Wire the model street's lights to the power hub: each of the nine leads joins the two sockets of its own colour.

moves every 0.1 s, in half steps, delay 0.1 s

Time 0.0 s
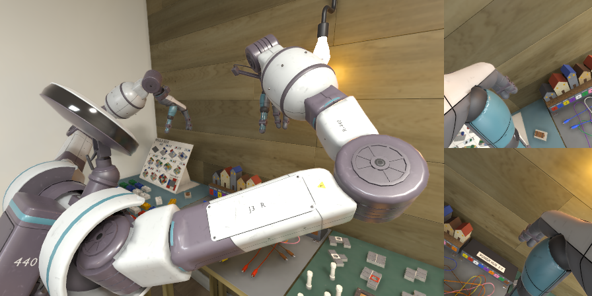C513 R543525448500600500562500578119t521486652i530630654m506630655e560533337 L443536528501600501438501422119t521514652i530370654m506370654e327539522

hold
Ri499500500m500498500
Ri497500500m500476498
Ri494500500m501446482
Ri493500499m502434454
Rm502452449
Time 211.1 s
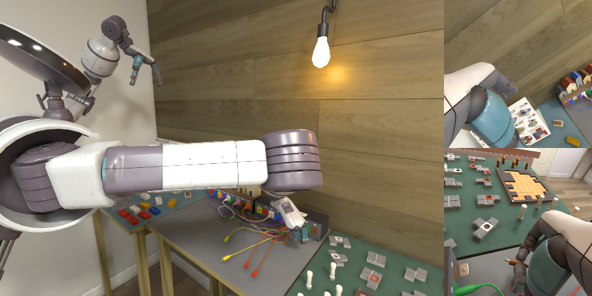C513 R570632439521596519534511407000t524545633i527569635m509556578e531531354 L408480527501600500432501427119t521514652i530370654m506370654e313502545

R545506507508422503500e491490423
R537506507507438502500
R528508504504458499500
R518502505504478499500
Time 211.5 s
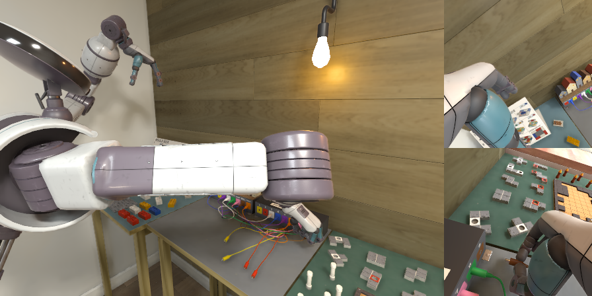C513 R576633441509595529569515429000t524545633i527569635m509556578e530530345 L408480527501600501432501427119t521514652i530370654m506370654e312501545

Ri503488493
Rt502509496i501492496
Rt502506497i501495497
hold
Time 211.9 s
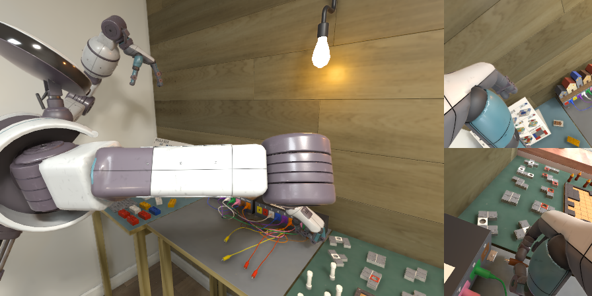C513 R578633441508595531573515434000t524545633i528569635m509556578e530531342 L408480527501600501432501427119t521514652i530370654m506370654e312501545

hold
R510504510500504500500
R518508522500508500500
R523508531500508500500
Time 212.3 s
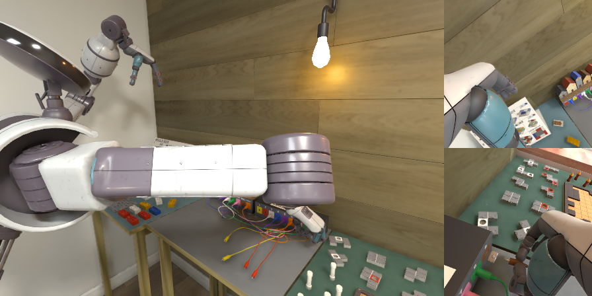C513 R579634442508595531572516432000t525545633i528570635m509556578e530531343 L408480527501600501432501427119t521514652i530370654m506370654e312501545

R524508529499508501500
R519504521499506501500
R512502513500504500500
R507500507i500494497
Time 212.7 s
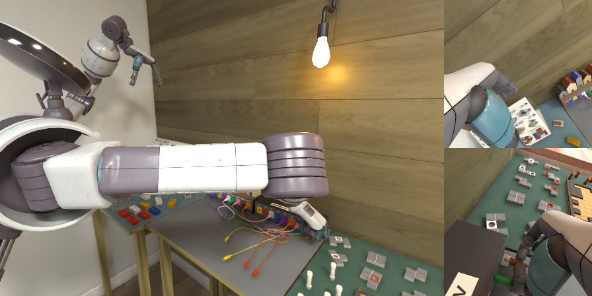C513 R584635448509595530568516429000t525545633i528570635m509556578e531532351 L408480527501600501432501427119t521514652i530370654m506370654e312501545

R504500504
R504500504
R505500506
R505500506
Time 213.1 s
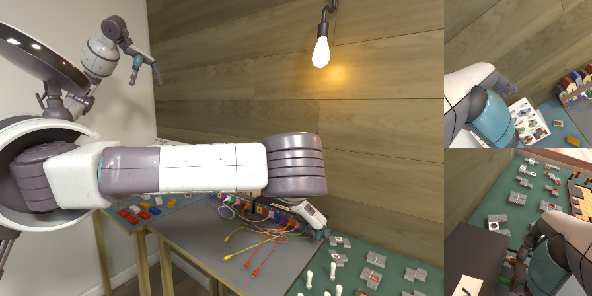C513 R585635448509595530568516428000t524545633i527570635m509556578e531532353 L408480527501600501432501427119t521514652i530370654m506370654e312501545

R507500507
R507500510t502508497i501492496
R508500512t503510496i502491495
R508502512t503511495i502490494
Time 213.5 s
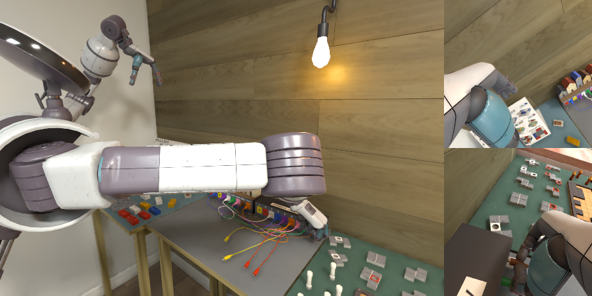C513 R585635449509595530568516428000t523545632i527570635m509556578e531532354 L408480527501600501432501427119t521514652i530370654m506370654e312501545

R509502513t504512495i502488494
R511502515t505513493i503487493
R511502515
hold
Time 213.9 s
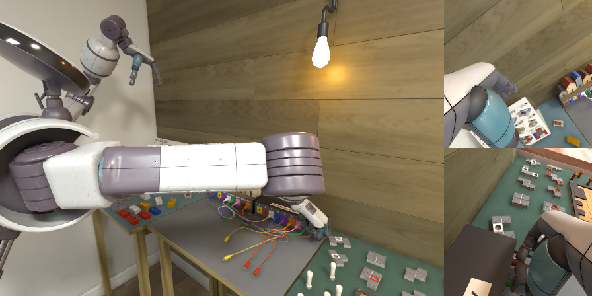C513 R586635450509595530568516428000t523545632i529569635m509556578e531533355 L408480527501600501432501427119t521514652i530370654m506370654e312501545

Rt505513494
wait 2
R508502512
R509502513
R509502513
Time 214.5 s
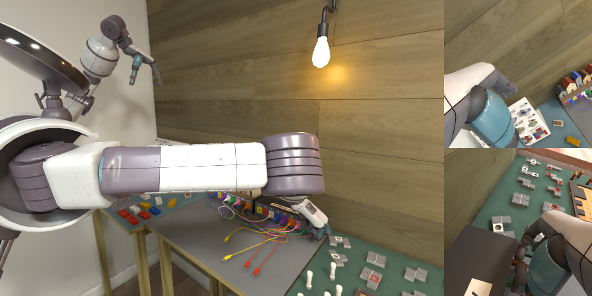C513 R586635450509595530568516428000t522545632i531569635m509556578e531533355 L408480526501600501432501427119t521514652i530370654m506370654e312501545

Rt504513494
hold
hold
R504502504t504509496i499489494
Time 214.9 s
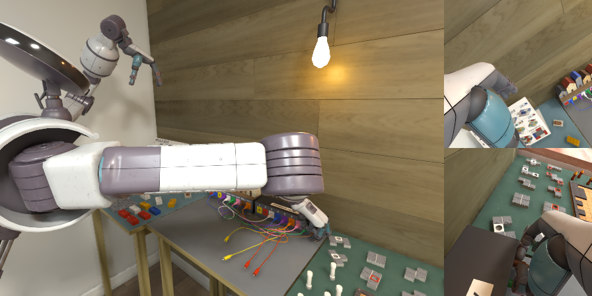C513 R587635451509595530568516428000t521546632i531569635m509556578e531533356 L408480526501600501432501427119t521514652i530370654m506370654e312501545

R500500500t502503499i500496498
Rt501500500i501500500e500492500
R499500499t501499500i501501500
R493500495500500497500t500499500i500501500
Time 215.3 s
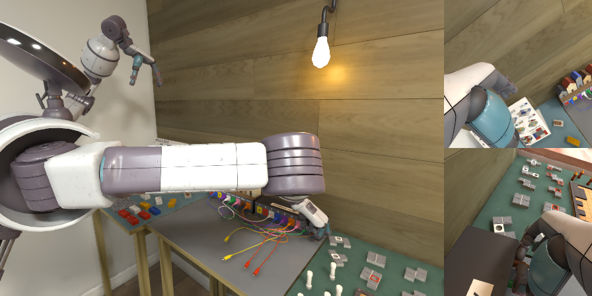C513 R587635451509595530568516428000t521545632i531570636m509556578e531532355 L408480527501600501432501427119t521514652i530370654m506370654e313502545

R488500490t500499500i500501500
R485502484503500497500t500497500i500503500
R484500482503500497500t500495500i500504500
Rt500497500
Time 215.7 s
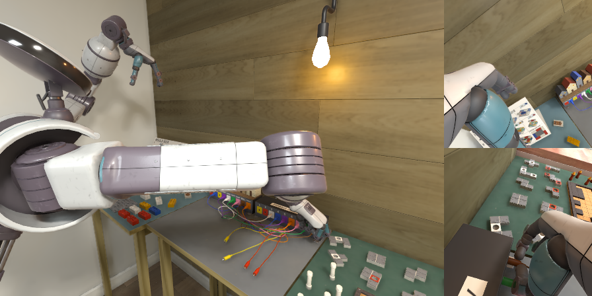C513 R585635449511595531568515428000t521543632i531572636m509556578e531532352 L408480527501600500432501427119t521514652i530370654m506370654e313502545

Rt501500501i498503500m500499506
R499502501t502501501i497501500m500499507
Rm500500507
R500500500t502499500i498501499m500500507
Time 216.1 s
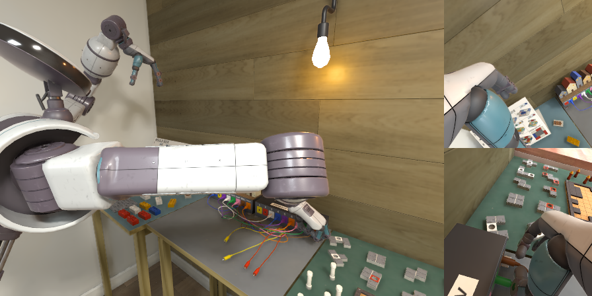C513 R584635447512594532568515428004t522541633i529576636m509555583e531532350 L408480527501600501432501427119t521514652i530370654m506370654e313502545

R497494494t501497500i498503499m500500507
R490490490t501497500m499499506
R479484481
R467482476500506500500m500500501
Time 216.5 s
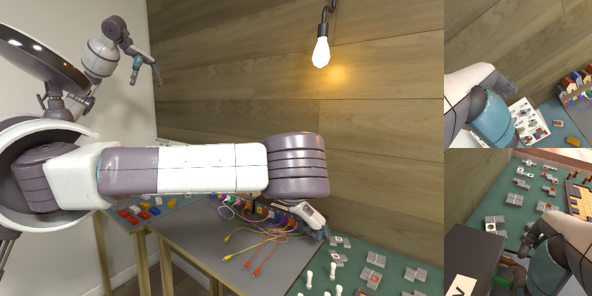C513 R583634447512594531568515428007t524539633i527578635m509555591e531531349 L408480527501600501432501427119t521514652i530370654m506370654e313502545

R451484474499530499500
R439490478497556500500e503492533
R433494483496576501500e505496555
R435498489494586500500e506504574
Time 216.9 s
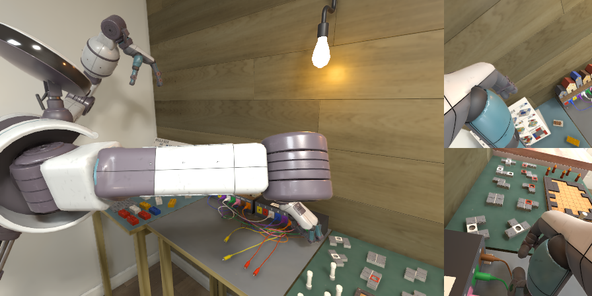C513 R574631441519594528553515416008t524538633i526579635m509554592e531530348 L408480526501600501432501427119t521514652i530370654m506370654e313502545

R438502489493588501500e504514572
R440502488491588503500e503518565
R441498487493590504500e501520551
R441502487494590505500e500524535
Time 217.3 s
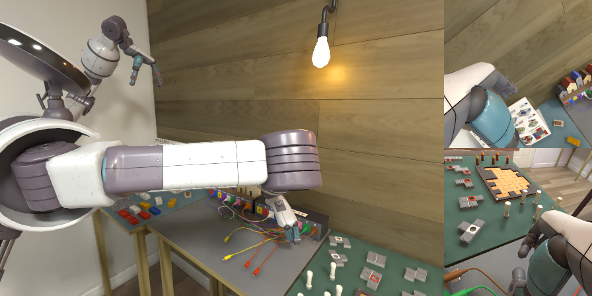C513 R562630438531595510496512401008t524538633i526579635m509555592e531532360 L408480527501600501432501427119t521514652i530370654m506370654e313501545

R442500488496590504500e499520520
R441504487496590507500e500522506
R444502487496590507500e500522492
R447502484498590507500e501520475
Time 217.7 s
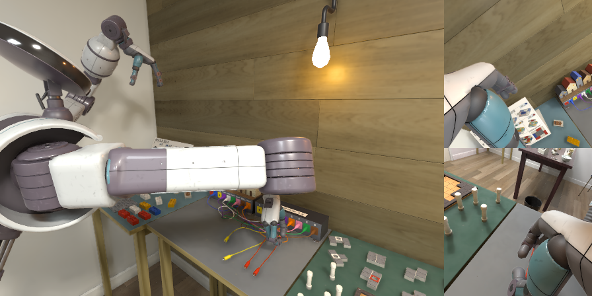C513 R549630434528595488438509422008t524538633i526579635m509555592e531536365 L408480527501600501432501427119t521514652i530370654m506370654e312501545

R447502484498590507500e500518456
R447504481500590508500e498516436
R446506480503590509500e496516419
R447504481503588509500e492512409
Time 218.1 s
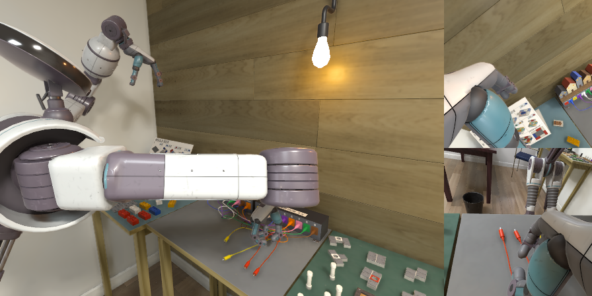C513 R538631430513596473404505474008t524538633i526579635m509555592e531540357 L408480527501600500432501427119t521514652i530370654m506370654e313502545

R450508481504586507500
R453510481503580506500
R460510483503564506500
R468506489504546504500
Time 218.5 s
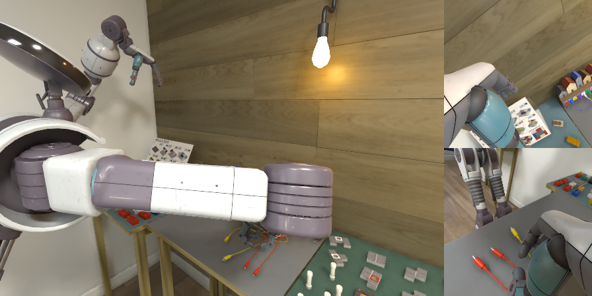C513 R526632426493596472405503532008t524538633i526579635m509555592e529542338 L408480527501600500432501427119t521514652i530370654m506370654e312502545

R483506494503526503500
R493502498
hold
hold
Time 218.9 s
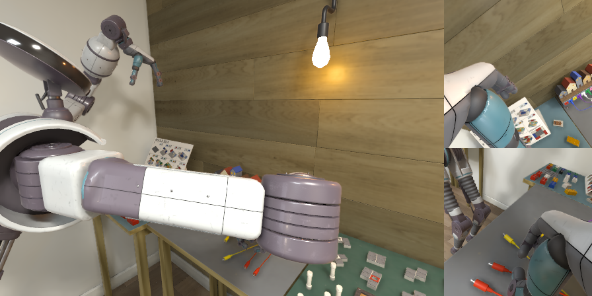C513 R522633425486596476414501552008t524538633i526579635m509555592e527543328 L408480527501600501432501427119t521514652i530370654m506370654e312502545

R495510488503500500500
R488520478
R484530468
R484536471
